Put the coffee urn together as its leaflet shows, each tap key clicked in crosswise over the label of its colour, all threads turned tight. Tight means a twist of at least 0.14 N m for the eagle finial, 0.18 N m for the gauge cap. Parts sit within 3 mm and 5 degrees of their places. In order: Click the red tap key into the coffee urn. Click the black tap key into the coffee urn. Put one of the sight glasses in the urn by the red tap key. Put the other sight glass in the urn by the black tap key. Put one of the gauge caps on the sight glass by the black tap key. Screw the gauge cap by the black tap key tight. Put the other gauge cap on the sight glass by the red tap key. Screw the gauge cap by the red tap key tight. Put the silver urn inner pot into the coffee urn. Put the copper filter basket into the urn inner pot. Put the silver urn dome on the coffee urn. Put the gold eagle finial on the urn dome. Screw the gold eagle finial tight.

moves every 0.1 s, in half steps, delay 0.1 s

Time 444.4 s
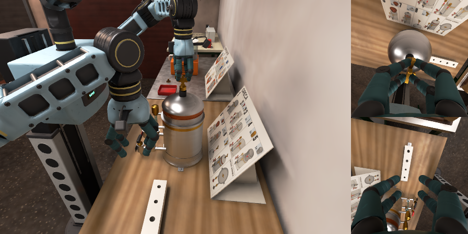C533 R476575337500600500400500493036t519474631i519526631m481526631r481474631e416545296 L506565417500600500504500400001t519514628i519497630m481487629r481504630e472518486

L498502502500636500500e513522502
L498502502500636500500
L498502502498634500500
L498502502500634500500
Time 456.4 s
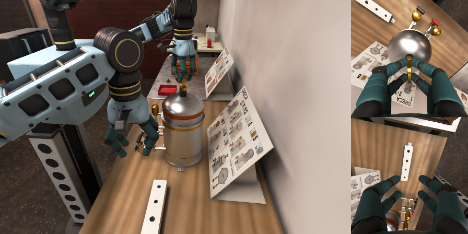C533 R476575337500600500400500493036t519474631i519526631m481526631r481474631e416545296 L506565417500600500456500590004t519509630i519490631m481490631r481510631e480532486

Lt500509500i500492500m500491500r500510499
Lt500508501r500508500
Lt500505501m500495500r500504500
L496494503i500498500
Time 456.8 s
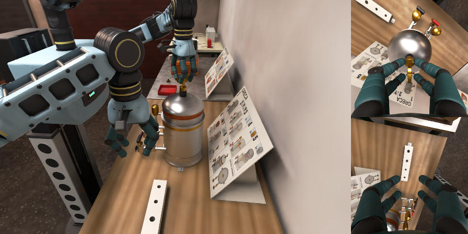C533 R476575337500600500400500493036t519474631i519526631m481526631r481474631e416545296 L506565417500600500456500590019t519518630i519483631m481483631r481518631e480533486

L496474503500492500500
L498458502500480500500
L498462502500446500500
L498478500500414500500e486468492
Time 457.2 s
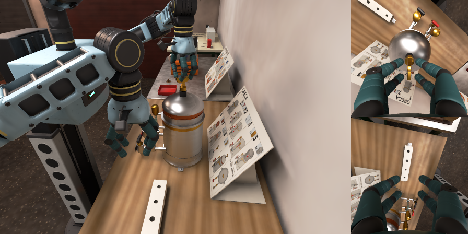C533 R476575337500600500400500493036t519474631i519526631m481526631r481474631e416545296 L506562417500600500452500588022t519519631i519481631m481481631r481519631e479531485

L496492503500382500500e484464499
L496498503500364500500e482466501
L497500505500356500500
L498500502500352500500
